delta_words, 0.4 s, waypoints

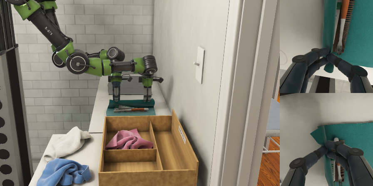R 43 536 1471, -1 99 12, 7 12 -99, 0, tips 0 -5 145, 12 7 146, -12 7 146. L -120 533 1459, -1 99 12, 7 12 -99, 0, tips 0 10 144, 12 -3 146, -12 -2 147. Base. Camera 602, 0 32 95, 100 -1 0

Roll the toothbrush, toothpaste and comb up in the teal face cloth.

R right 2 down 16 near 25 tipaway 12 tipleft 1t500531479i500477487m500476487 L right 1 down 17 near 28 tipaway 12 tipleft 1 open 1t500472483i500523486m500524485 B500500500
